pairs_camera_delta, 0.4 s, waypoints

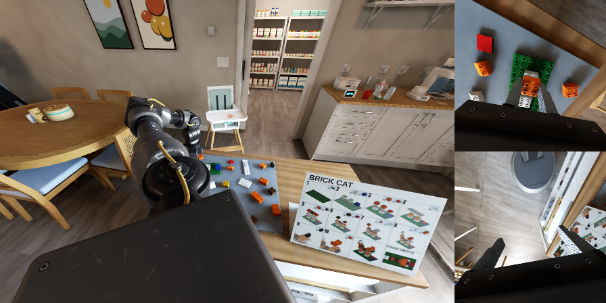R 340 301 136, 0 78 63, -39 -58 72, 110. L -185 68 907, 0 78 63, -6 -63 78, 31. Base. Head 67 39. Camera 689, 0 -78 -63

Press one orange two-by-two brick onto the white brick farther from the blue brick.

R: position x=+0 y=+0 z=+0 | L: position x=+0 y=+3 z=+1 rotation rx=-0.1 ry=+0.8 rz=+0.1 grip=-31 | base forward=+0 left=+0 turn_left=+0.0
